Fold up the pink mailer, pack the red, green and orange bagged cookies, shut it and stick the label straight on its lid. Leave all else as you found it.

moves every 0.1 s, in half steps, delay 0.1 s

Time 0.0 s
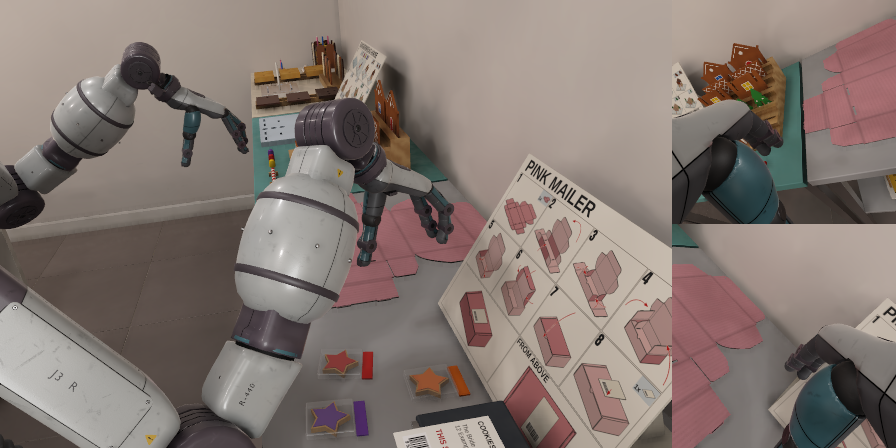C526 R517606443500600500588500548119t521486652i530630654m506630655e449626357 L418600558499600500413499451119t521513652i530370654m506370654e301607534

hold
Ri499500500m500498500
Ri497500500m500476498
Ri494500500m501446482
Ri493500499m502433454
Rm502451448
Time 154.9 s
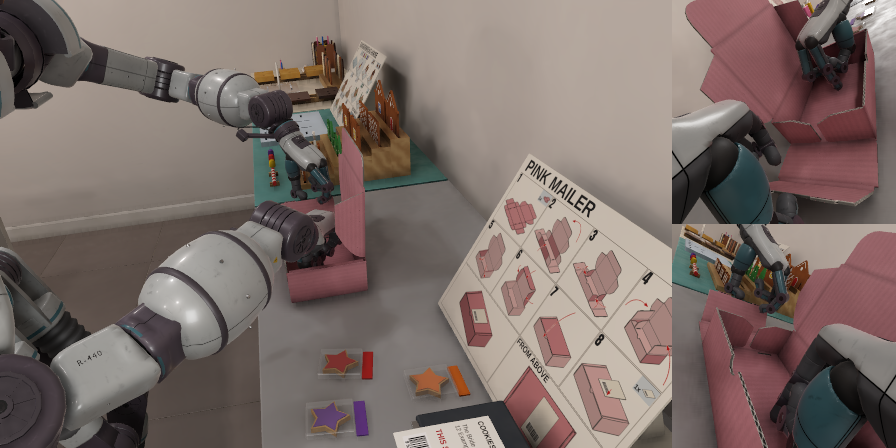C526 R482636485508594533544467583000t529553600i528549649m508554593e405598350 L475631544511599490430515570023t527472631i525410635m508446593e368568642

Ri500498499 L498536534494496494500t499499502
Ri500499500 L501544522496498496500t498502501
Ri499501500 L501542508496498498500t498504501
Lt498503500
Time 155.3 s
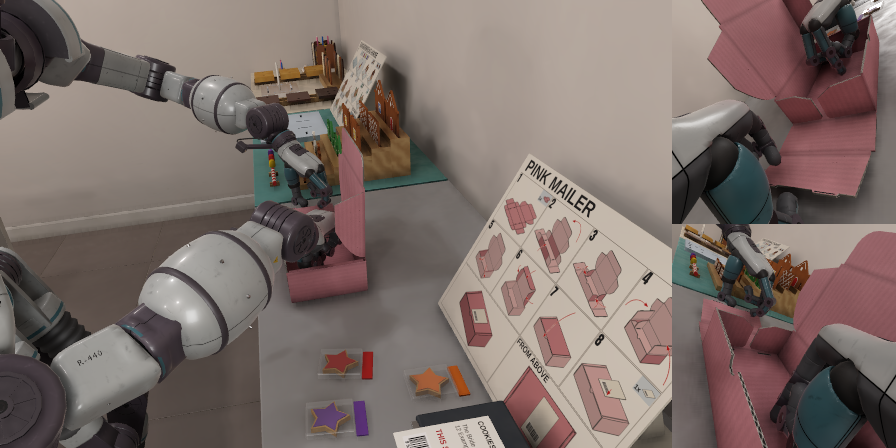C526 R482636485508594533544467583000t529553600i528549650m508554593e405598350 L474640551516598485429522567023t526471633i525410635m508446593e360569644

L504508500
Ri499502501 Lt499501500
hold
hold
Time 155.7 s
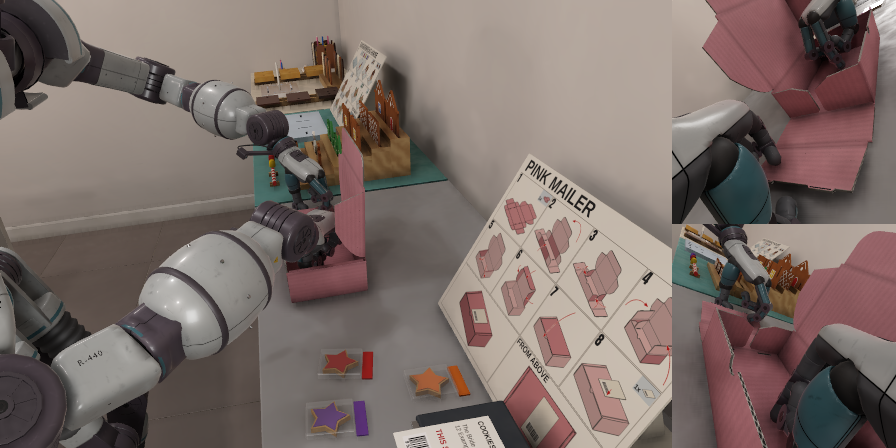C526 R482636485508594533544467583000t529554600i528549649m508554593e405598350 L474641551517597485428522566025t524473633i525410635m508446593e360569644

hold
L502506498t500501500
Ri499503501
hold
L504504500t500501500
hold
L504504498t500501500
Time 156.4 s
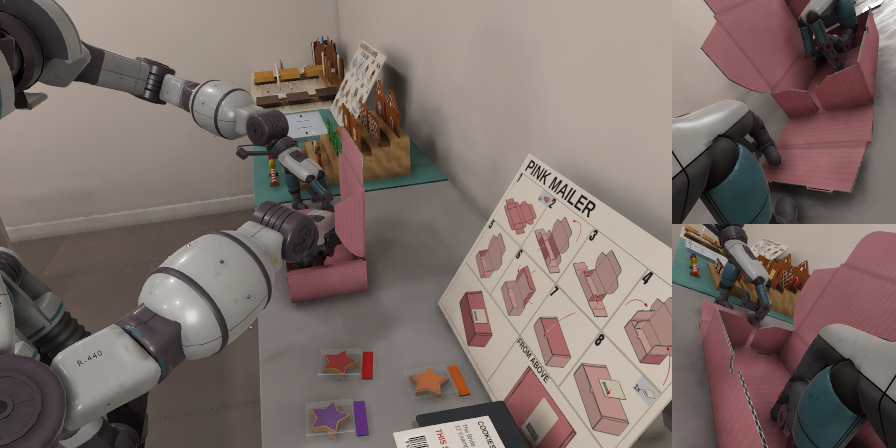C526 R482636485508594533544467583000t529554600i528550649m508554593e405598350 L474641551516598485428522566026t524474633i525410635m508446593e360569644

L505504484500502500500
L508504470
Ri499502501 L508494472
L507484482
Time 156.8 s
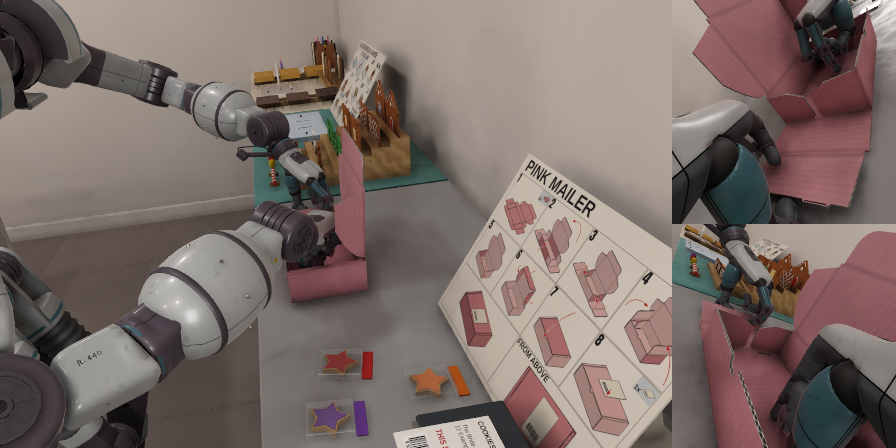C526 R482636485508594533544467583000t529554600i528550649m508554593e405598350 L475641546516598485429522567026t524475633i525410635m508446593e363571643

L505474484500502500500t501500501
L505472482500504500500
Ri499502501 L508470476500504500500
Ri499501501 L508470470500504500500e520496497
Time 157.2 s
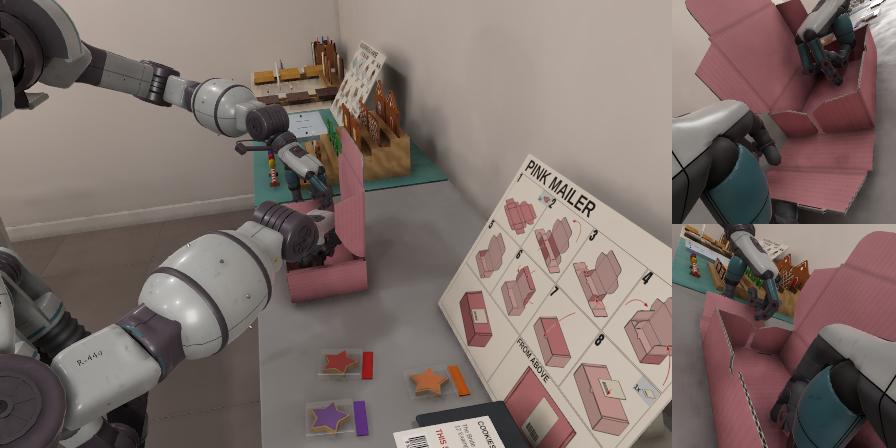C526 R482636485508594533544467583000t529554600i528550649m508554593e405598350 L475635543516598485430522568027t524475634i525410635m508446593e364571642

L508480476
L507492488t500499499
L501514512
Ri499502501 L498530534
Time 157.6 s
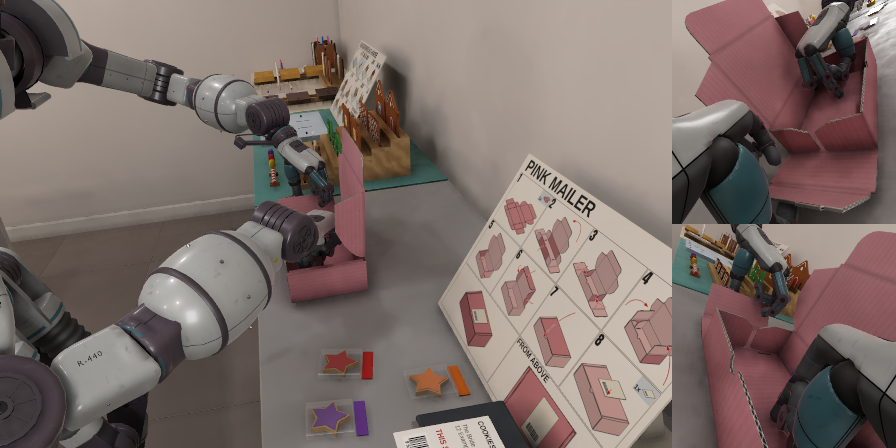C526 R482636485508594533544467583000t529554600i528550649m508554593e405598350 L476632540516597485431522569026t524474634i525410635m508446593e367570642

L495538544
Ri499503501 L497534538498498500500
L500532526
L503532514500498502500
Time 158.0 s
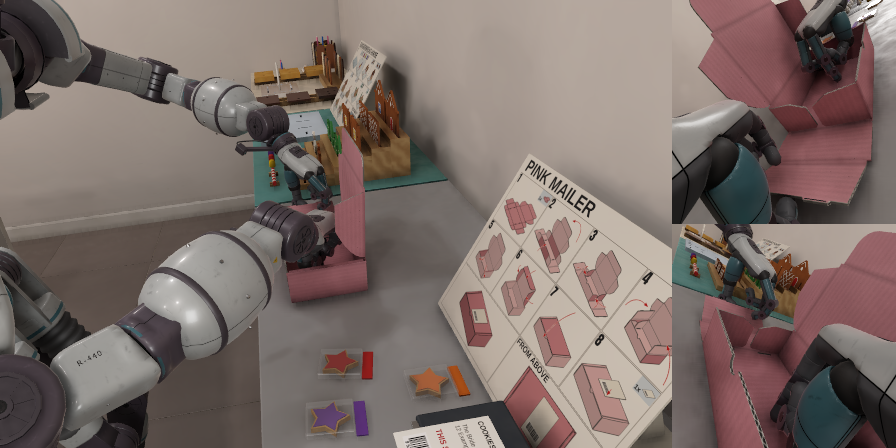C526 R482636485508594533544467583000t529554600i528550649m508554593e405598350 L474638547517597484431523568026t524474633i525410635m508446593e363569644

L504522504
hold
L504504502
hold
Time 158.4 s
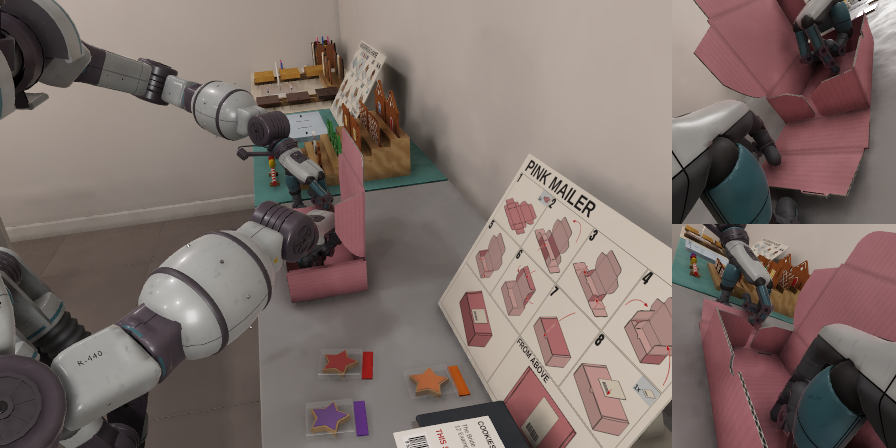C526 R482636485508594533544467583000t529554600i528550649m508554593e405598350 L474641548516597484430522568026t524474633i525410635m508446593e362570643

hold
L505504482500502500500
L506500462500504500500
L503474456496510498500
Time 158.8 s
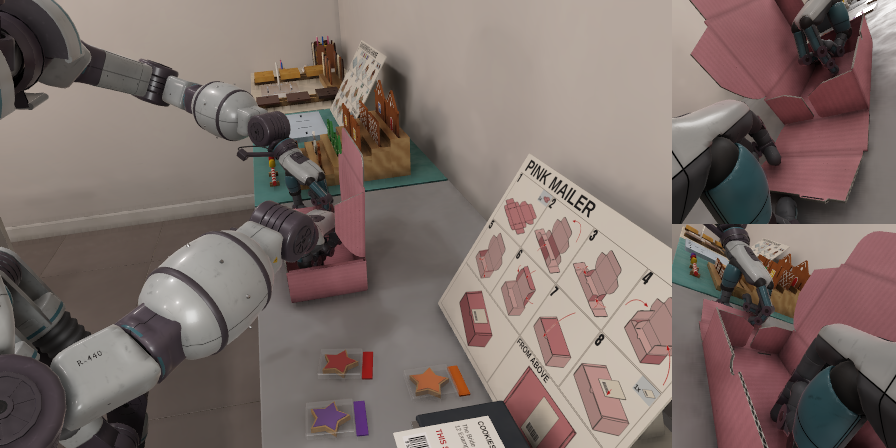C526 R482636485508594533544467583000t529554600i528550649m508554593e405598350 L474641546516597484431522569026t524474633i525410635m508446593e363570643

L501446458492514493500
Ri499502501 L499430460491514491500
L497434456489514491500
L501438450485514489500e512492501
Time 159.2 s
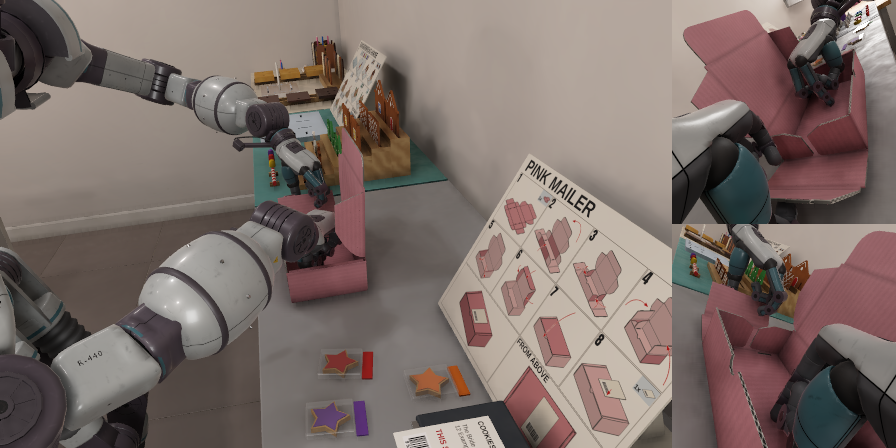C526 R482636485508594533544467583000t529554600i528550649m508554593e405598350 L474628535520595477440531574026t524474633i525410635m508446593e366569643

L506446442481514487500e514500497
L508454436477512486500
L510462435477512486500
Ri499502501 L511472431479510487500
